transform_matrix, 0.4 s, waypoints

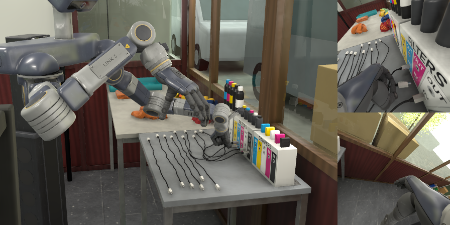R 520 -212 395, 0 0 -100, 100 0 0, 96, tips 15 -12 123, 21 106 124, 4 106 125, -13 107 122, -28 104 102. L 519 541 31, 35 12 -93, 59 -80 13, 0, tips 15 -40 106, 19 -49 108, 6 -45 63, -10 -43 56, -22 -42 51. Base. Camera 796 -1157 692, -31 91 -28, 95 32 0
right matrix: 0.000 1.000 -0.003 0.520 1.000 0.000 -0.001 -0.212 -0.001 -0.003 -1.000 0.395; gripper: 0.096; thumb: 0.015 -0.012 0.123; index: 0.021 0.106 0.124; middle: 0.004 0.106 0.125; ring: -0.013 0.107 0.122; little: -0.028 0.104 0.102
left matrix: 0.724 0.592 0.354 0.519 0.594 -0.796 0.116 0.541 0.351 0.126 -0.928 0.031; gripper: 0.000; thumb: 0.015 -0.040 0.106; index: 0.019 -0.049 0.108; middle: 0.006 -0.045 0.063; ring: -0.010 -0.043 0.056; little: -0.022 -0.042 0.051
base: 0.000 0.000 0.000

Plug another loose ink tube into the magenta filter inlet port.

left thumb: 0.018 -0.044 0.104; index: 0.020 -0.045 0.105; middle: 0.006 -0.044 0.068; ring: -0.010 -0.042 0.059; little: -0.021 -0.041 0.054
